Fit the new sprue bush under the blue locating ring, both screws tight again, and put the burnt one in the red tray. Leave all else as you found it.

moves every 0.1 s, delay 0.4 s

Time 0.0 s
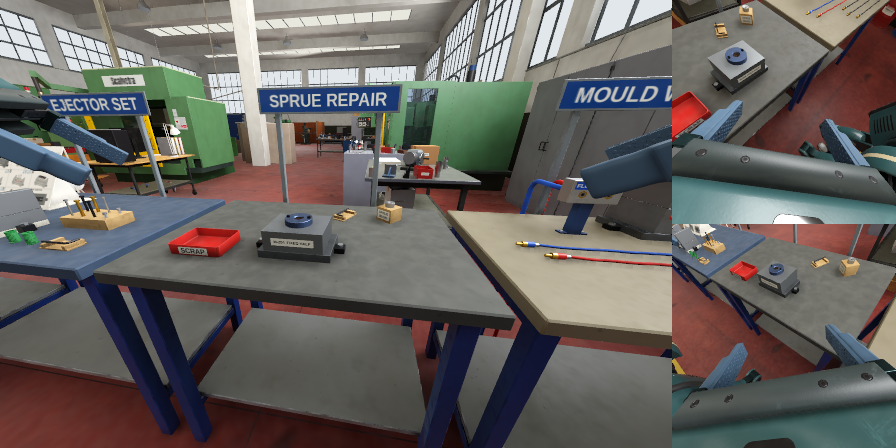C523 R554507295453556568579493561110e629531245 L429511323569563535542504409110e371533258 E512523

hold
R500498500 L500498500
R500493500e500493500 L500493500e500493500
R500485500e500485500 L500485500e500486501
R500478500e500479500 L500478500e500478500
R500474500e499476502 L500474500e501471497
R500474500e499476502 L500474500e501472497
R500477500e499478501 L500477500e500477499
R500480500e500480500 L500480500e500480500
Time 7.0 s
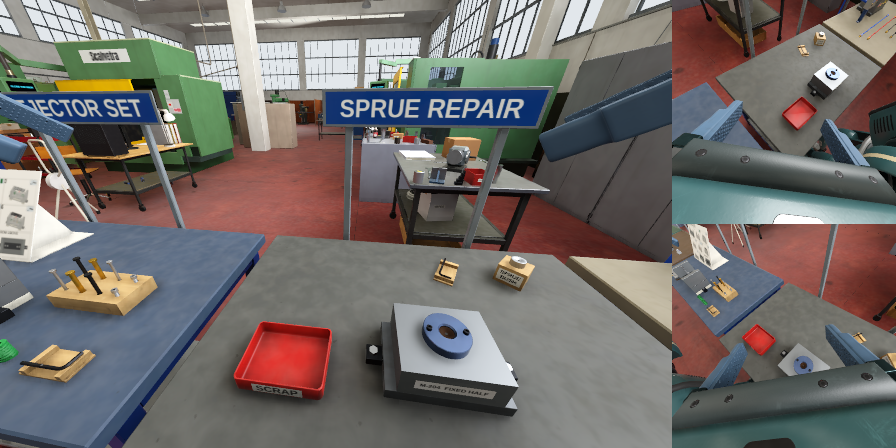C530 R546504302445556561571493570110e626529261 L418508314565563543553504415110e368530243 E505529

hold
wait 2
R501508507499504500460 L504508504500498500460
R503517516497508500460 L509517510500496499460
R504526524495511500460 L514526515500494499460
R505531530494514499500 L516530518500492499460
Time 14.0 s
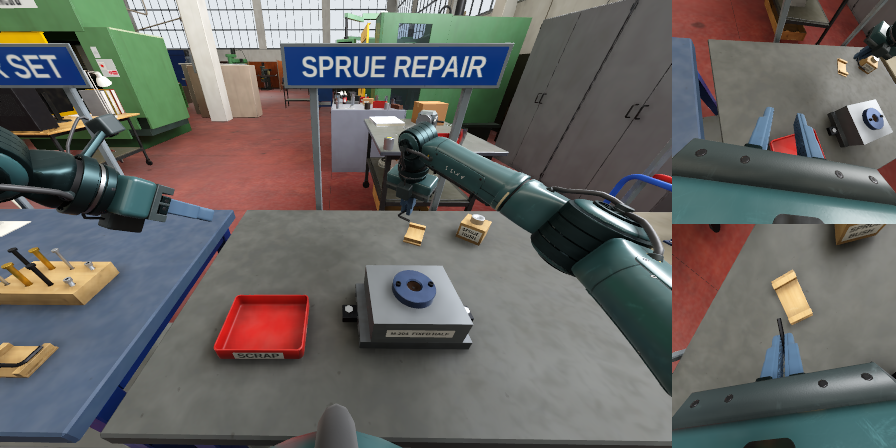C535 R547580382511596526573510432004e581544307 L446552334544568559588481457030e375561265 E500534

R473484471494514510500 L528491501484497491500
R474484471494513510500 L528491501484498491500
R473484471493513511500 L529491502485497491500
R472484471493514511500e508479497 L529491502484497490500e513498514
R473484472494514510500 L529491502484497490500e522497519
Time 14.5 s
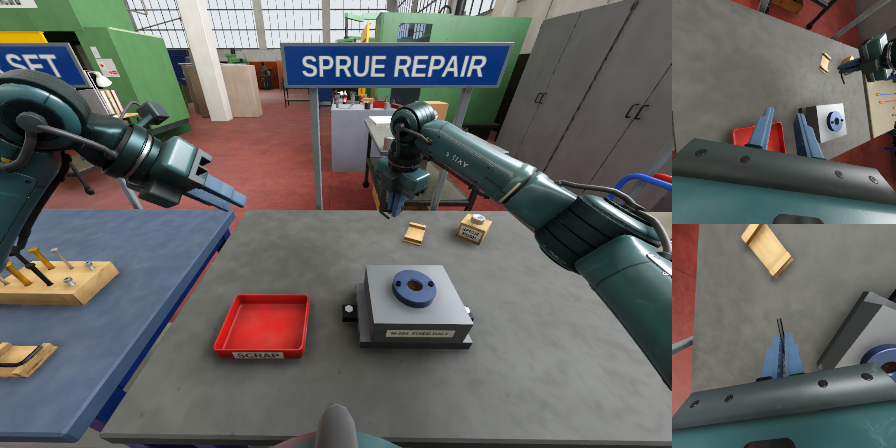C535 R534571366498599514552513415004e582542307 L461547335553574541585456470030e387559284 E500534

R475483472494514510500 L528490502485497491500e525498520
R474486473494512510500 L528491502485498491500
R474488477495511508500 L526493503487498492500
R475491481496509507500 L524497502489498493500
R477495486497506505500 L522503502493498495500
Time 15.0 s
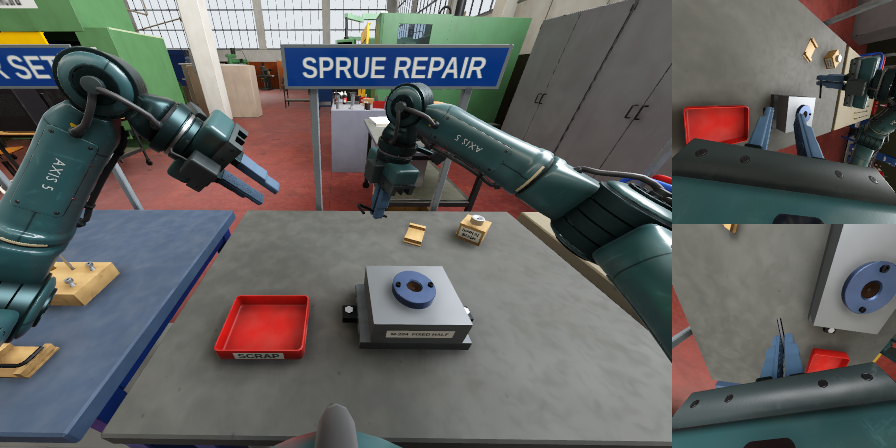C535 R520563351482598505528510404004e584538306 L476543336564574523577437490030e399558295 E500534

R479498490498504503500 L519509502496499497500
R481501494499502502500 L516511502
R485502497 L512510502
R492502499 L507506502
hold
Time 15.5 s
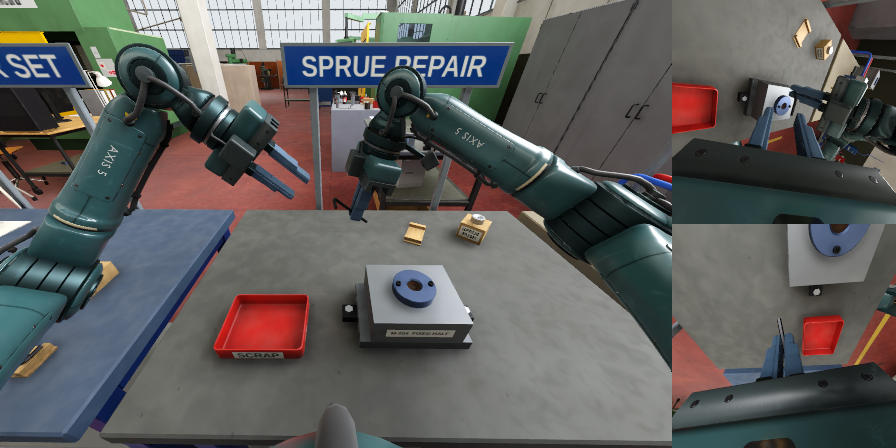C535 R507559342472596502513506401004e581539307 L488542337571570512570429504030e407558300 E500534

R500500500
hold
L501502500500500500488
L507507501499500500500
L513513501499501500500
L516516502499501500500
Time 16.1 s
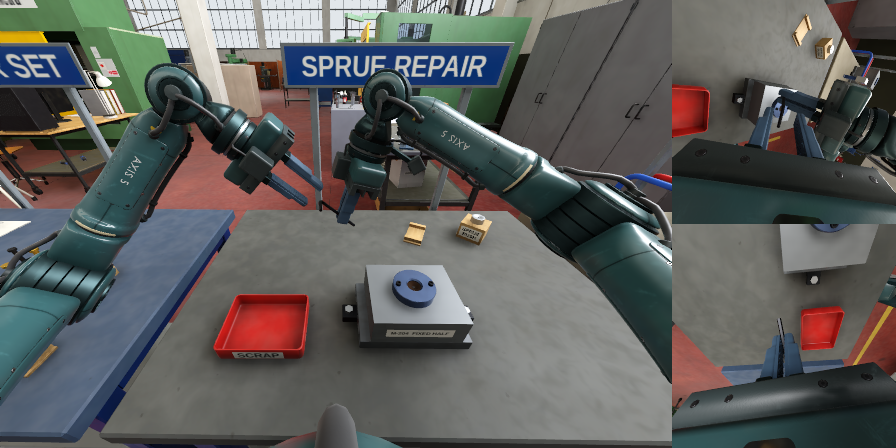C535 R503559341471596502512506401004e579539308 L491545338571569512570428504030e409560300 E500534

L515516502
L512513502
L509509501
L505504501
hold
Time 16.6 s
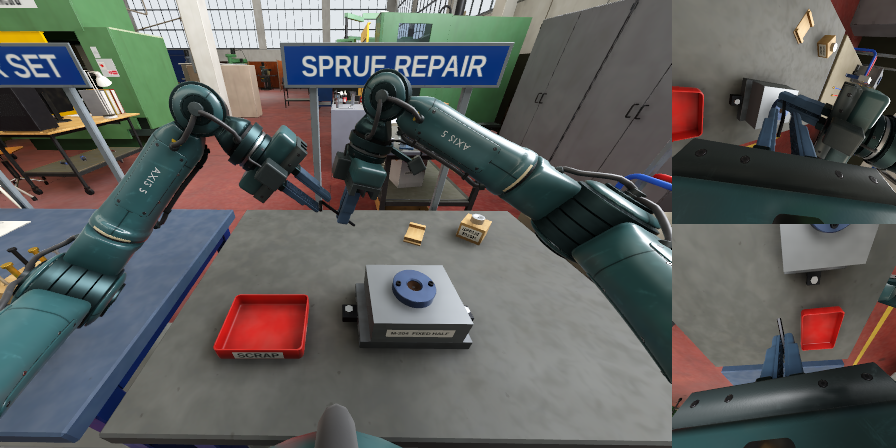C535 R503559341471596502512506401004e579539308 L497551338571570511570428505018e412563301 E500534

hold
L500500500500500500482
hold
hold
hold
hold
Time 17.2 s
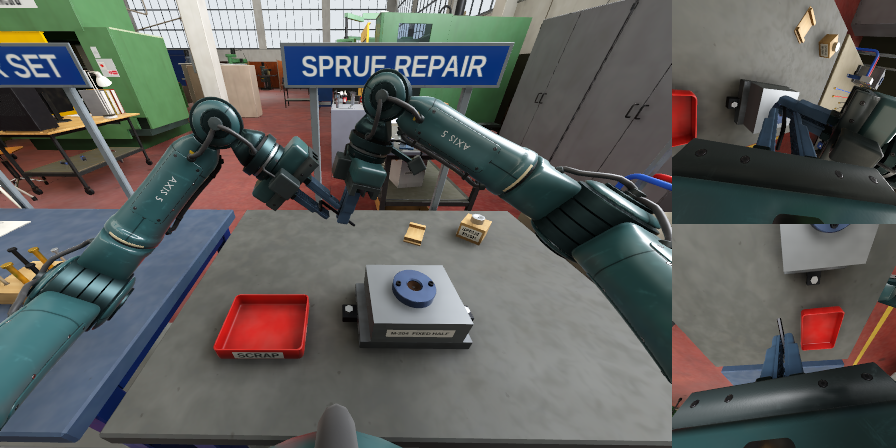C535 R503559341471596502512506401004e579539308 L500554339571570511570428505018e413564301 E500534

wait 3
B500499500
B499495500
R500500500 B499490500
B499484499
B499479499
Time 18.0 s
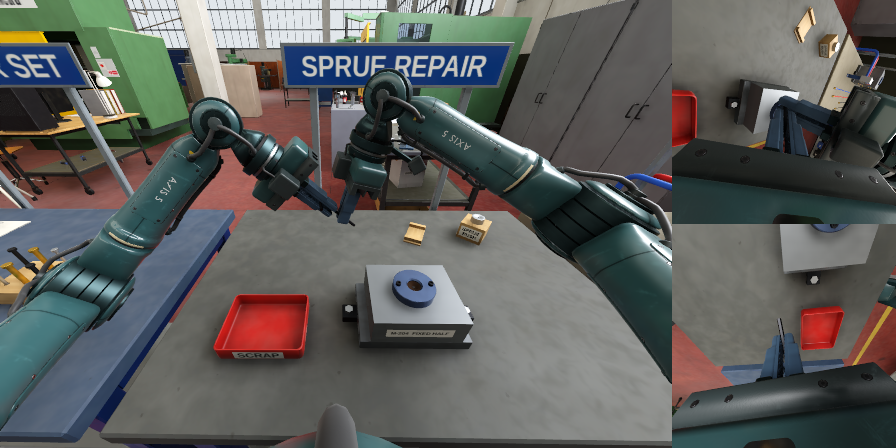C535 R503559341471596502512506401004e579539308 L500554339571569511569428505005e413564301 E500534

B498474499
B497470500
B497467499
B497465499
B497463499
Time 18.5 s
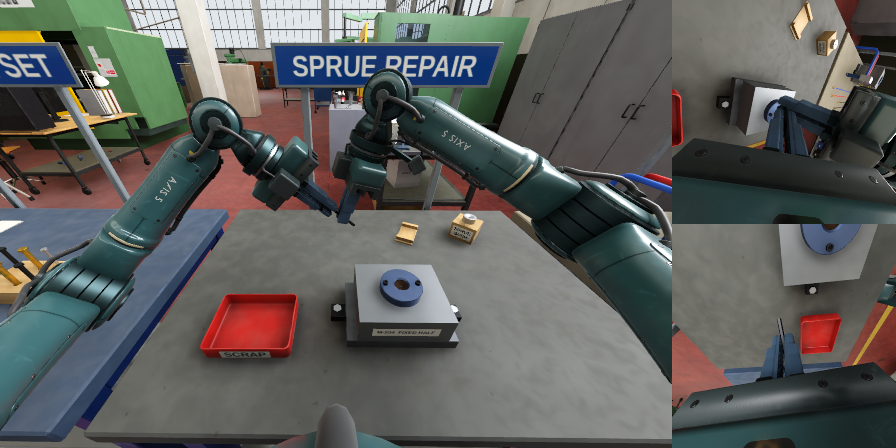C535 R503559341471596502512506401004e579539307 L500554339571569511569428505005e413564301 E500534

L500500500 B497462499
B497462499
B497463499
B498465499
B498467499
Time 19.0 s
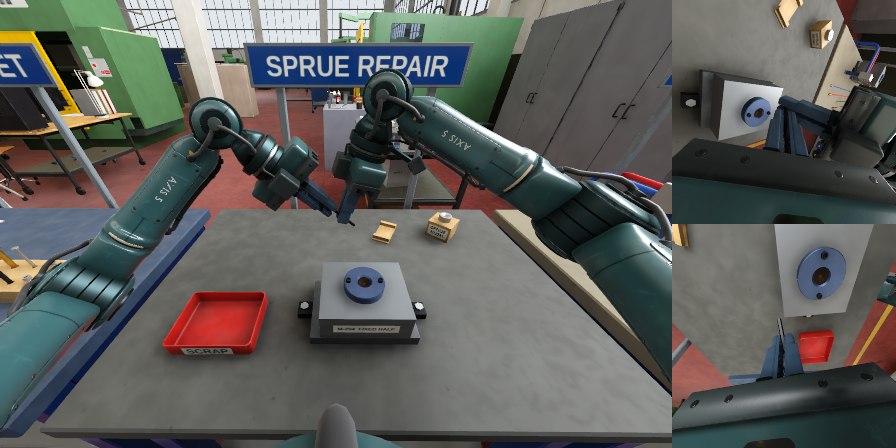C535 R503559341471596502512506401004e579539308 L500554339571569511569428505005e413564301 E500534

B498470499
B498474500
B498479500
B498483500
B499489499
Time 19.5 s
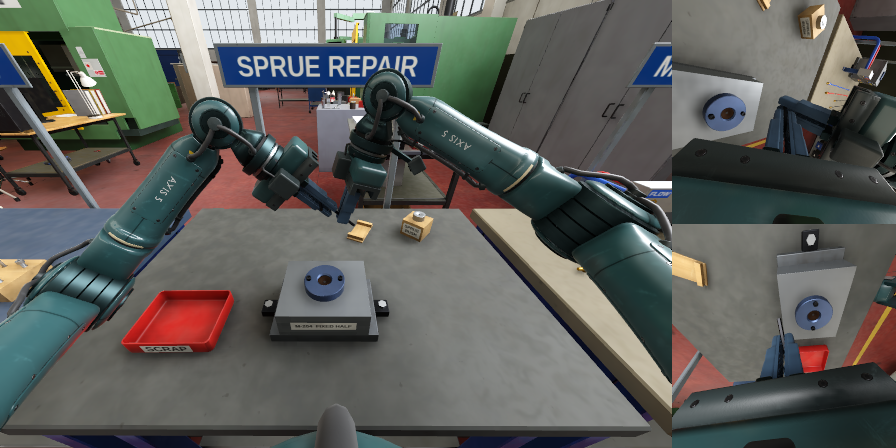C535 R503559341471596502512506401004e579539307 L500554339571570511570428505005e413564301 E500534

B500494499
hold
hold
hold
hold
